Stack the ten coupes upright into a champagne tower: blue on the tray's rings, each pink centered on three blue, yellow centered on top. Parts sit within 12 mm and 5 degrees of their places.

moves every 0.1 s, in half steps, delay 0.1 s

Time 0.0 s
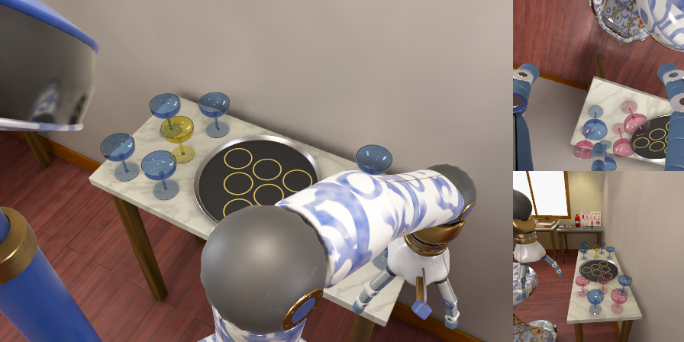C548 R553686346500600500423500564142t500418647i571541647m429541647e499586299

hold
B501503501
B504511504
B507522508
B510532512
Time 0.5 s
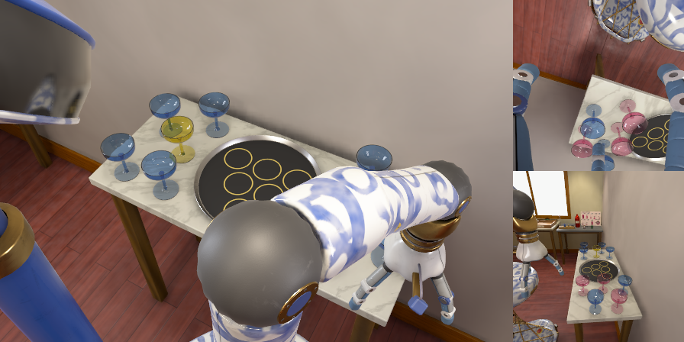C548 R550686351500600500423499563142t500418647i571541647m429541647e496586303

B513541516
B516549519
B518555521
B519559522
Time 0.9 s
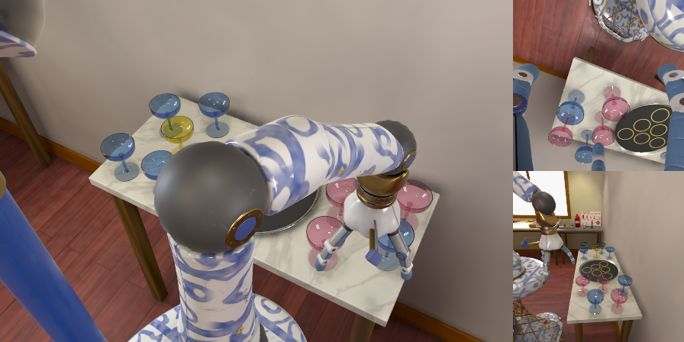C548 R535686373500600500419500559142t500418647i571541647m429541647e483586322

B519562523
B519561523
B518559522
B517555521
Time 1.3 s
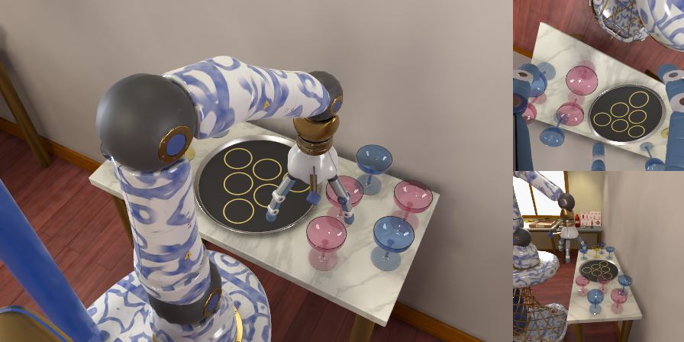C548 R515686397500600500416500554142t500418647i571541647m429541647e470586340

B515549519
B514542516
B511533512
B507522508
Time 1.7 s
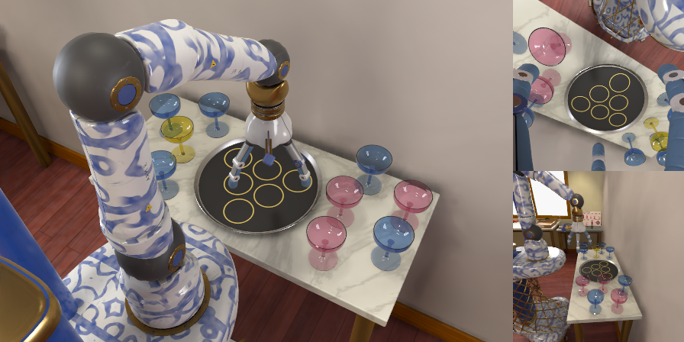C548 R496686418500600500413500549142t500418647i571541647m429541647e452586361

B504512505
hold
hold
hold
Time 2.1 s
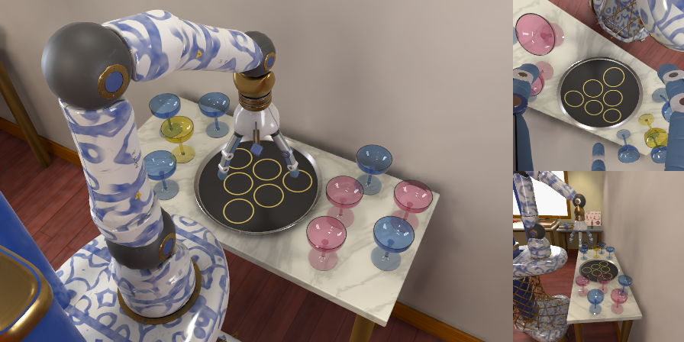C548 R494686421500600500412500548142t500418647i571541647m429541647e449586364

hold
hold
E491502
E468507
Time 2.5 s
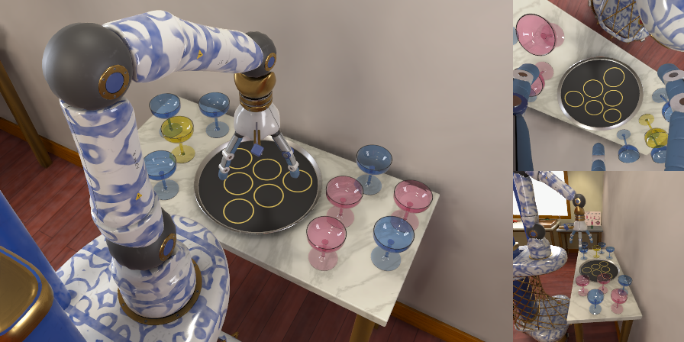C548 R494686421500600500412500548142t500418647i571541647m429541647e449586363

E437513
E412518
E403520
E416517
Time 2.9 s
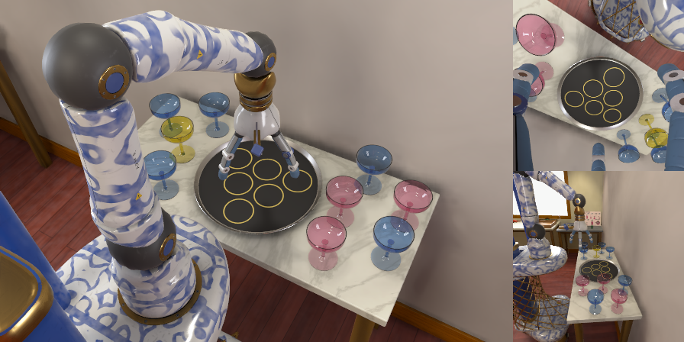C548 R494686421500600500412500548142t500418647i571541647m429541647e449586363

E446511
hold
hold
hold
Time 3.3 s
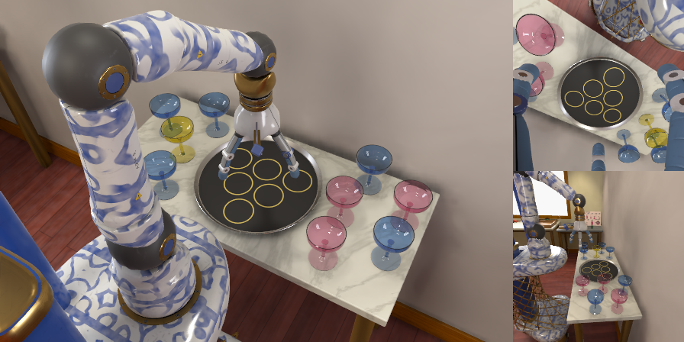C548 R494686421500600500412500548142t500418647i571541647m429541647e449586363

hold
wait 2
R519500495t500503500i498499500m502499500
R541502488t500508500i493496500m507496500
R565508483t500512500i490494500m510494500
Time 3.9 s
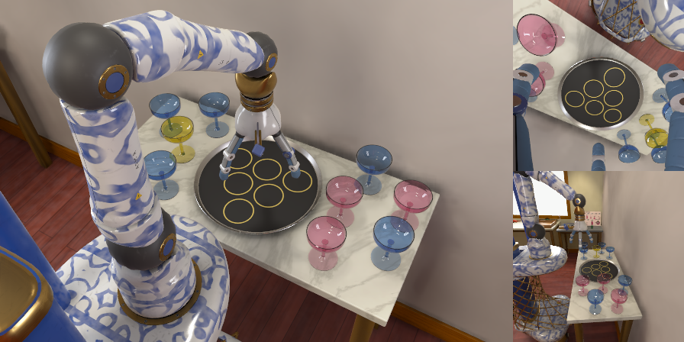C548 R497686420500600500412500548142t500420647i569540647m431540647e451586365

R580512479t500510500i491495500m509495500
R586522477t500508500i491495500m509495500
R590532476t500506500i491495500m509495500
R589538477t500505500i497498500m503498500
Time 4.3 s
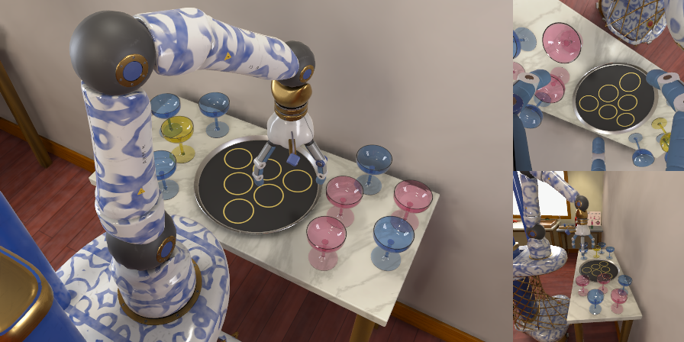C548 R512689416499600500412499548119t500432647i559534647m441534647e456587372

R586540477t500506500i497498500m503498500
R587542476t500498500i496498500m504498500
R589542477t500507501i483490500m517490500
R586542477t500501500i499499500m501499500
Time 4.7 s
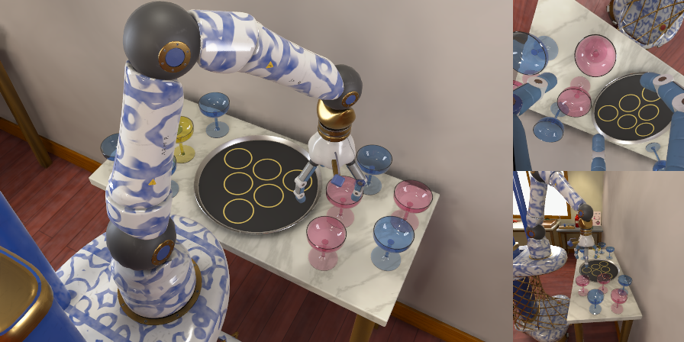C548 R534699411499600500412499548105t500437647i552530647m448530647e473593386

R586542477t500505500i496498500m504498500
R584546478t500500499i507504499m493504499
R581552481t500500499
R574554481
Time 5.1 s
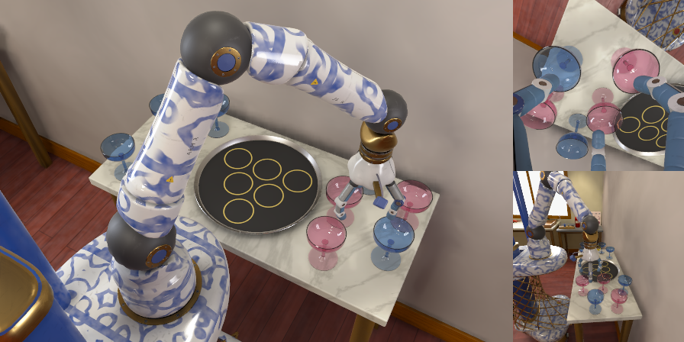C548 R552709406499600500412499548097t500441647i548528647m452528647e489603391

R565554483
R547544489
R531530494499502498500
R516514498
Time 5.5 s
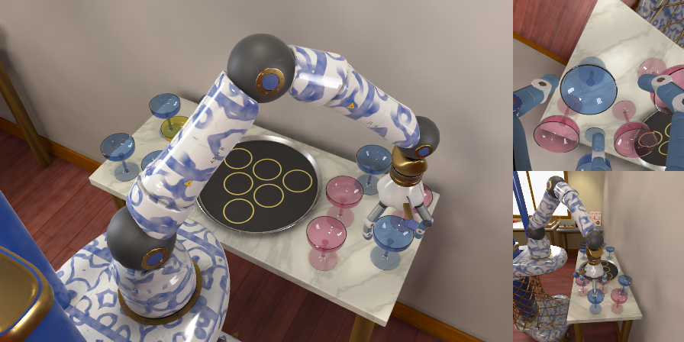C548 R565720402499600500412499548102t500441646i551529646m449529646e500612392

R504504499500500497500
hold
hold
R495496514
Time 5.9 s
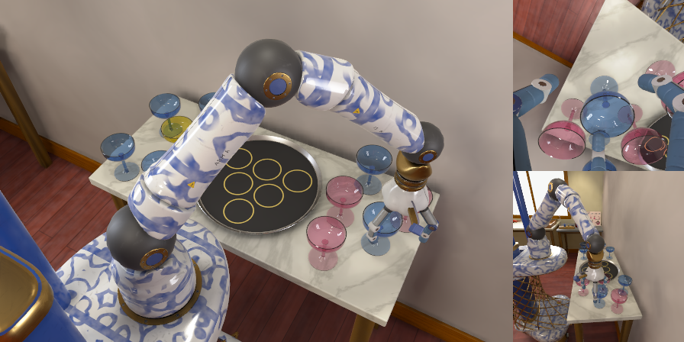C548 R566721402500600500413500549102t500441646i551530646m449530646e500612392

R491494527
R486496538
R486500541
R487502535
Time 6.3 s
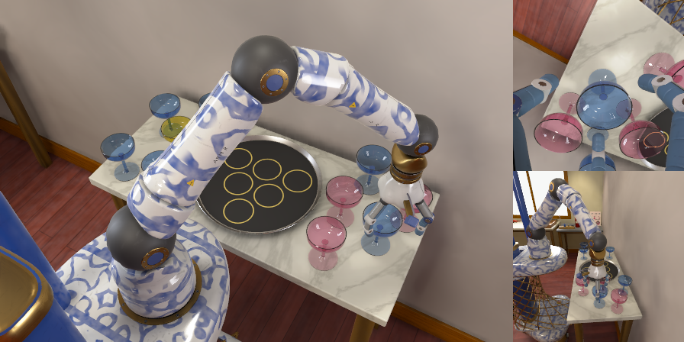C548 R564720409500600500413500549102t500441646i551530646m449530646e498612395

R491504525
R495502514
hold
hold
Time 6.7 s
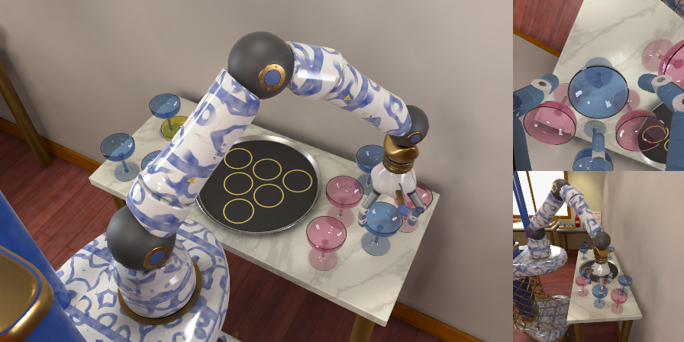C548 R562721413500600500413500549102t500441646i551530646m449530646e497612397

hold
R500514500e503508510
R500528500
R498532501
R500526500
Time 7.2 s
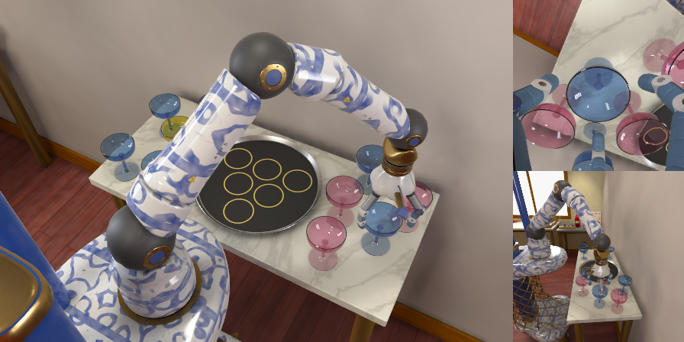C548 R562725413500600500413500549102t500441646i551530646m449530646e499614398

R500520500
R500514500
hold
hold
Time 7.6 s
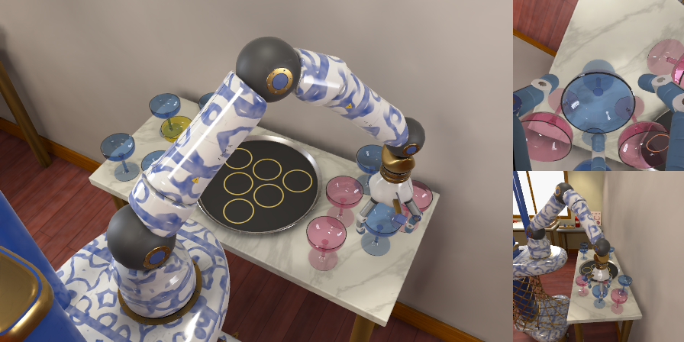C548 R562729413500600500413500549102t500441646i551530646m449530646e500616399

hold
Rt500507500i495497500m505497500
hold
Ri495497500m505497500
Rt500501500i495497500m505497500
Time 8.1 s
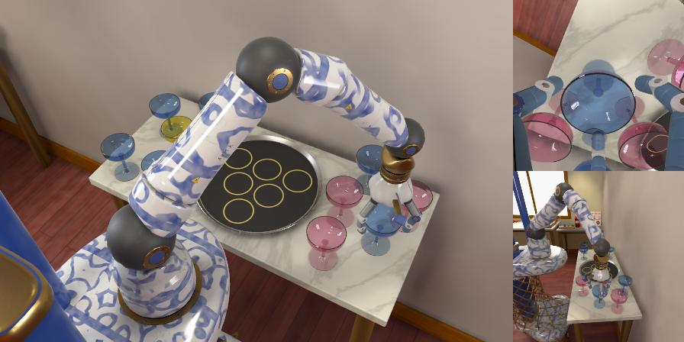C548 R562729413500600500413500549091t500447646i547527646m453527646e500616399

Ri495497500m505497500
Rt500501500i495497500m505497500
Rt500503500i495497500m505497500
Rt500505500i496498500m501500500
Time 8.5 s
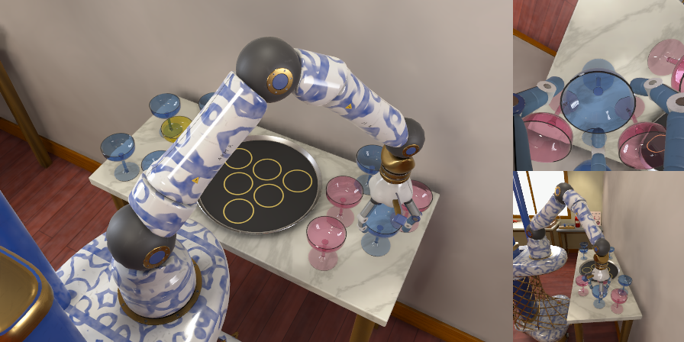C548 R562729413500600500413500549083t500448646i542524646m458524646e500616399

Rt500505500i500501500m500501500
Rt500501500i498500500m502499500
Rt500504499i492495499m509495499
Rt500508499i486491498m514491498
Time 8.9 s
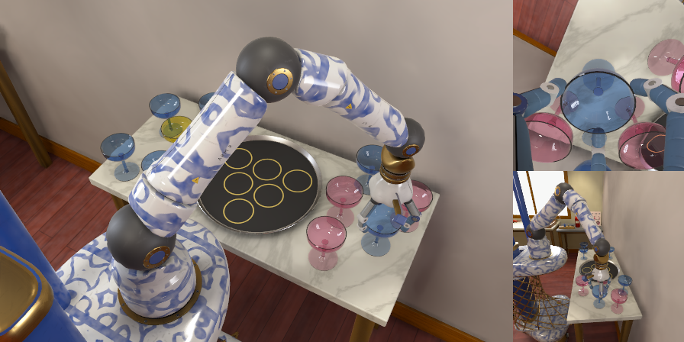C548 R562729413500600500413500549081t500450646i541524646m458524646e500616399

Rt500511499i484490497m517491497
Ri484492497
Rt500511499
Rm515492497
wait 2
R500476500
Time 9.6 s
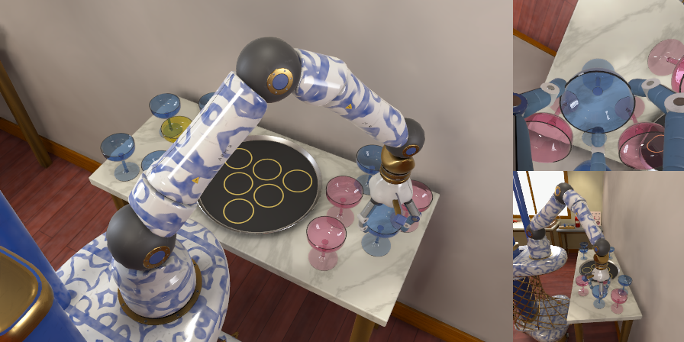C548 R562729413500600500413500549079t500451646i541523646m459523646e500616399

R498450501
R497426502
R495406506
R490396510
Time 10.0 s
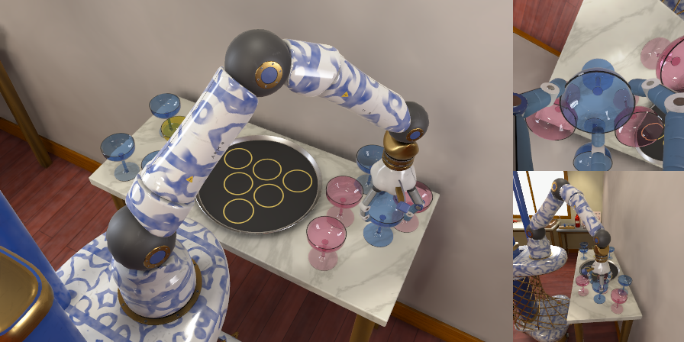C548 R562714414500600500413500549079t500451646i541523646m459523646e494609396

R485396514
R480416523
R471436535
R458462550e463486511
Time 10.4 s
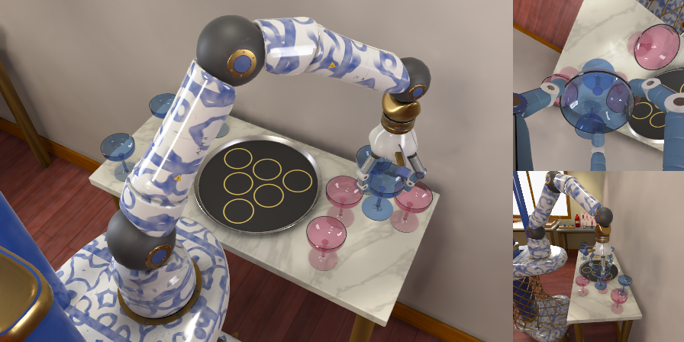C548 R557695419500600500413500549079t500451646i541523646m459523646e486602393

R442484565
R433496574
R431498578
R430500579
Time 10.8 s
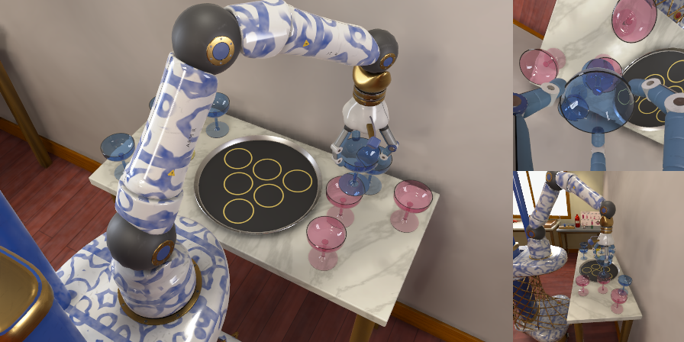C548 R545693432500600500413500549079t500451646i541523646m459523646e479600396

R430502579
R433514574
R440530566m516493497
R450554556
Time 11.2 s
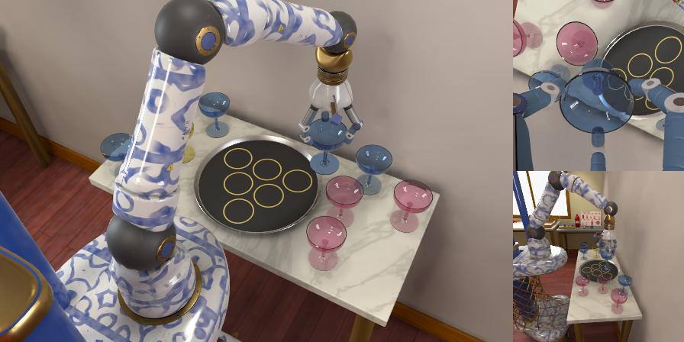C548 R528696451500600499413501549079t500451646i541523646m459523646e472600402

R458576550
R465584542e498530547
R468582534
R479566521
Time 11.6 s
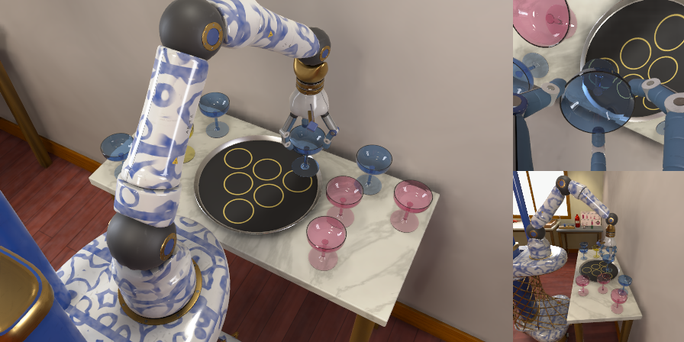C548 R520714460500600499413500549079t500451646i541523646m459523646e472607412

R492544509
R497522502
hold
hold
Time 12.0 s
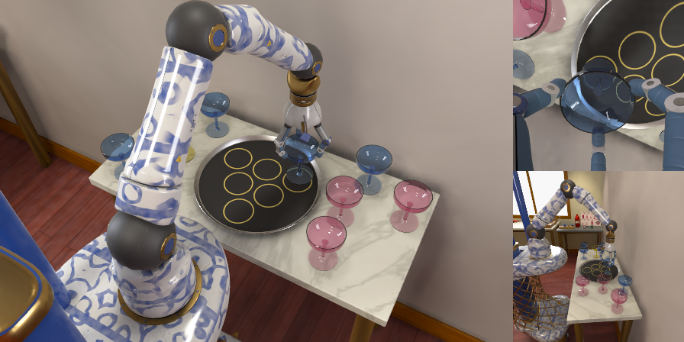C548 R518720462500600500413500549079t500451646i541523646m459523646e473609415

R500498500
hold
R500502503
R501508504502498499500
R501512504
R501514502
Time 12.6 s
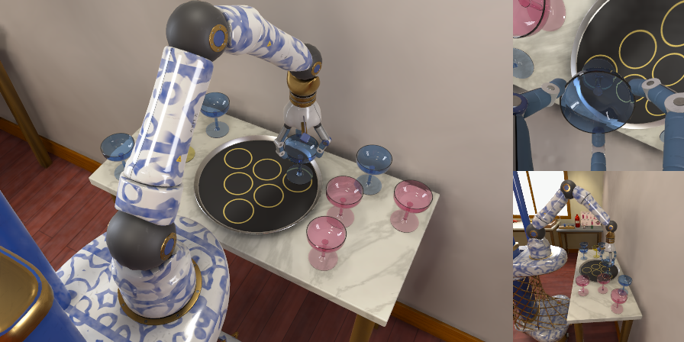C548 R518722463500600500412500548079t500451646i541523646m459523646e473610416

R500520500
R500522500
R499518498
R499512498
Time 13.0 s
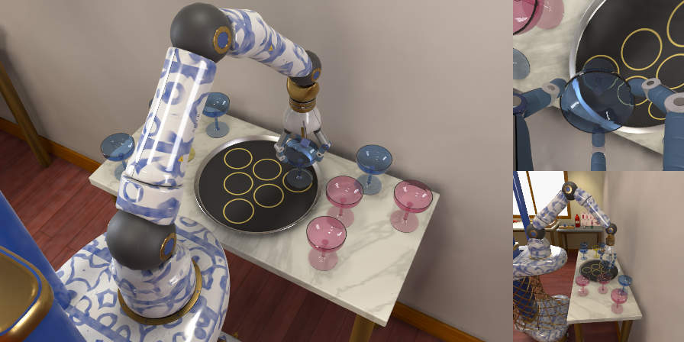C548 R518726463500600500412500548079t500451646i541523646m459523646e475612417

R502506499
R502504499
R500502500
hold
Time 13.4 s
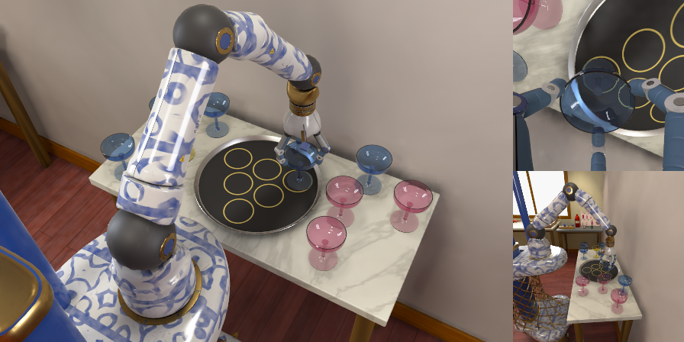C548 R519728463500600500412500548079t500451646i541523646m459523646e475613417

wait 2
Rt500505500i492496499m508496499
Rt500501500i500500501m500500501
Rt500499500i501500500m499500500
Rt500498500i501501500m499501500
Rt500498500i502501500m499501500
Rt500497500i502501500m498501500
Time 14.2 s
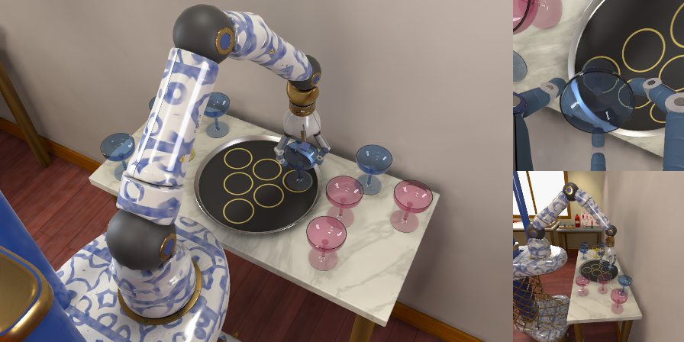C548 R519728463500600500412500548083t500449647i542524647m457524647e475613417

Rt500493500i507504500m494504500
Rt500495500
hold
hold
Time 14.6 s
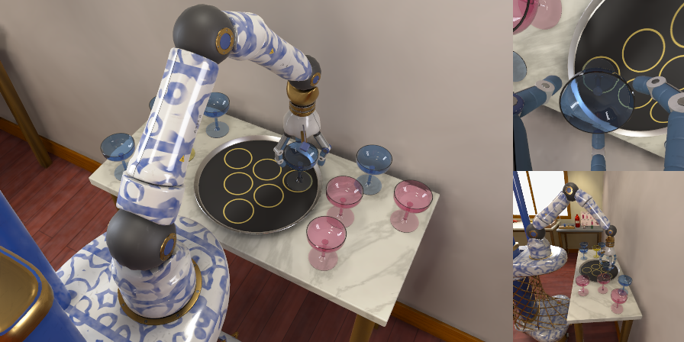C548 R518728463500600500412500548096t500443647i548528647m452528647e475613417

hold
hold
R500486500
R502470499
R504456499
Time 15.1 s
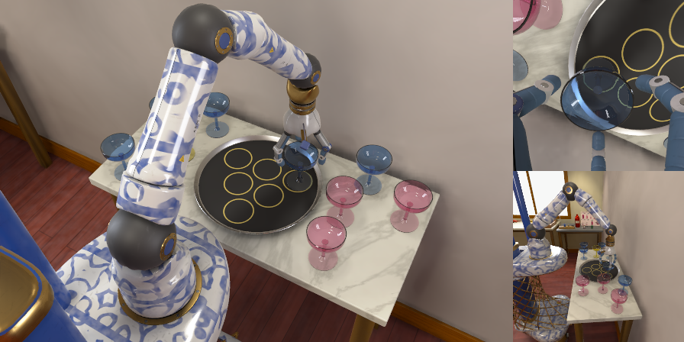C548 R519725462500600500412500548097t500443647i549528647m451528647e474611416

R510452500
R522460499498494501500
R536470498498484501500
R552484495500476500500
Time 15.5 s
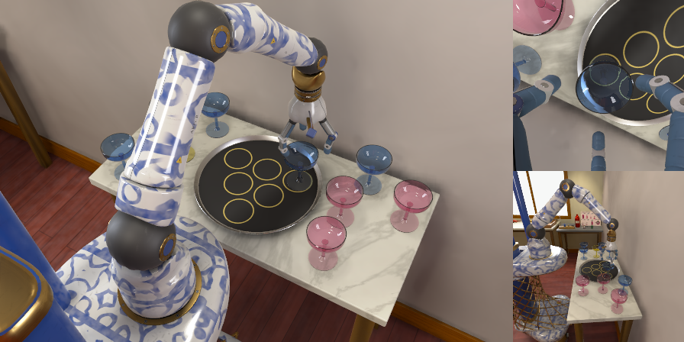C548 R523716462500600500410500543097t500443647i549528647m451528647e475609413

R568494493500472500500e537520502
R575498493500470500500e544528504
R578500493500470500500e550530502
R578500493500470500500e550534499
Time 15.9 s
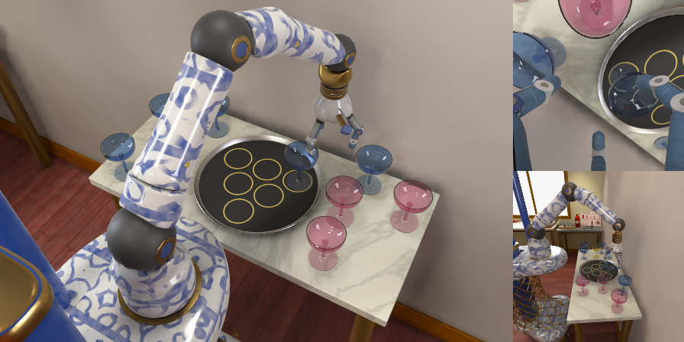C548 R539715461500600500402500521097t500443647i549528647m451528647e485615414

R576502494500470500500
R575504493500478500500
R572504492500488500500
R561512494502492499500
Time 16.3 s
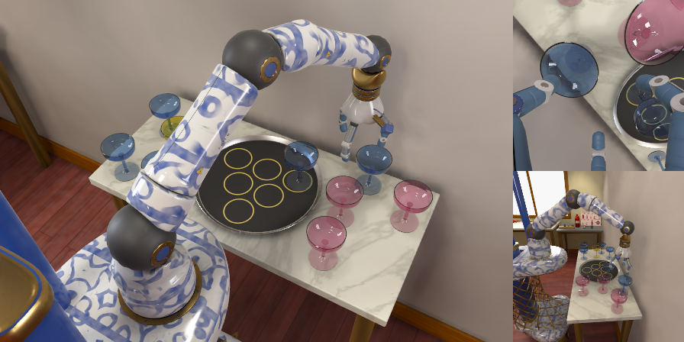C548 R556716459499600499400499504097t500443647i549528647m451528647e496624413

R545520496500492497500
R529524498499492498500
R514522499500494500500
R507512500
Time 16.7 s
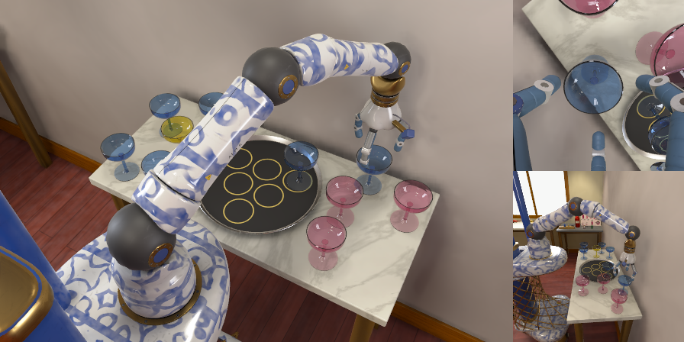C548 R563721459499600499400499499097t500443647i549528647m451528647e502631414

hold
R500500500
hold
R500502500
R501512502502500499500
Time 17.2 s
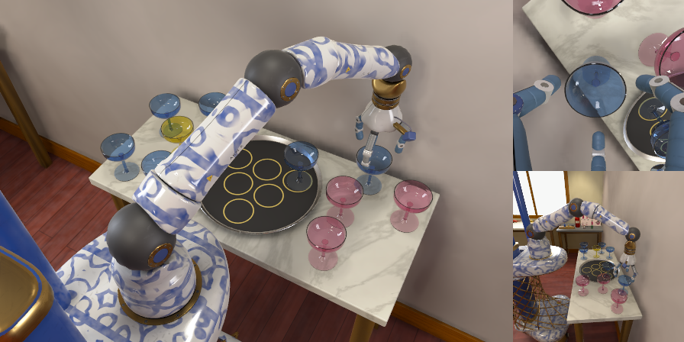C548 R564721459499600499400499499097t500443647i549528647m451528647e502632414

R502524503
R501530502
R500528500
R500520500
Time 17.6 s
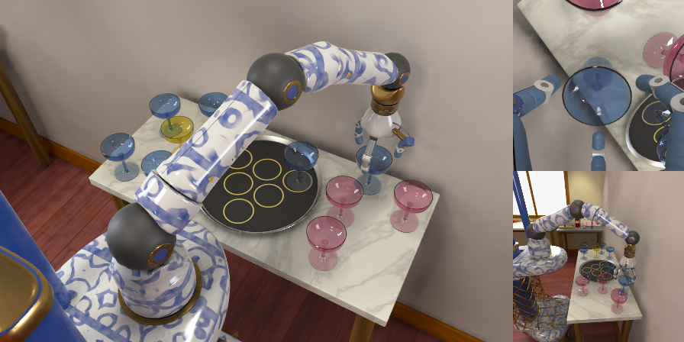C548 R564727459500600500400500499097t500443647i549528647m451528647e503634414

R500512500
R500506500
R500502500
hold
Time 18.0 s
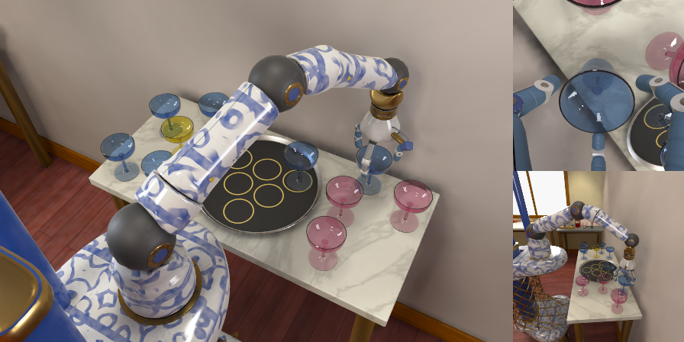C548 R564729459500600500400500499097t500443647i549528647m451528647e504635415

hold
Rt500506500i496498500m504498500
hold
Rt500505500i496498500m504498500
Rt500503500i496498500m504497500
Rt500504500i496498500m504497500
